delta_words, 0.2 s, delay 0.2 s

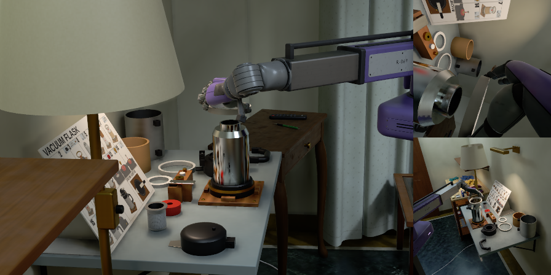R 37 429 1740, 28 54 79, -94 -3 35, 93, tips 16 -16 118, 21 106 118, 3 123 117, -14 117 113, -33 107 95. Base. Camera 694, -1 28 96, 100 4 0

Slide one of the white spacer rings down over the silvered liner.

R right 2 down 24 near 7 cw 3 tipright 1 close 1t500508502i500491503m500500500l500500500 B500500500
